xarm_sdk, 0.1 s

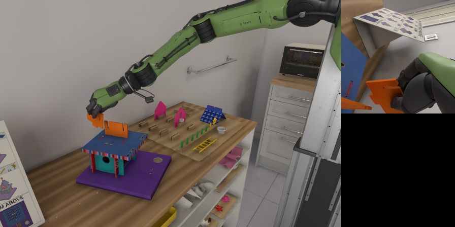R 406 -709 1089, 8 -68 -73, 99 -1 12, 0, tips 14 40 124, 24 54 126, 6 55 125, -10 43 55. Base. Camera 893 -22 1439, -74 -55 -39, -60 80 3
arm.set_servo_cartesian([406.1, -708.9, 1089.1, 170.8, 42.5, 83.4])
arm.set_gripper_position(0)
arm.move_thumb(14.2, 39.7, 124.2)
arm.move_index(23.7, 54.0, 125.5)
arm.move_middle(6.3, 54.5, 125.4)
arm.move_ring(-10.3, 42.9, 55.3)
base.move(0.0, 0.0, 0.0)

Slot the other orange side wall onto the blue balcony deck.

arm.set_servo_cartesian([416.1, -680.9, 1081.5, 172.7, 41.0, 93.7])
arm.move_thumb(15.7, 50.4, 120.9)
arm.move_index(22.4, 48.6, 123.5)
arm.move_middle(5.9, 49.9, 123.2)
arm.move_ring(-10.3, 43.0, 55.3)
base.move(0.1, 0.0, 0.0)
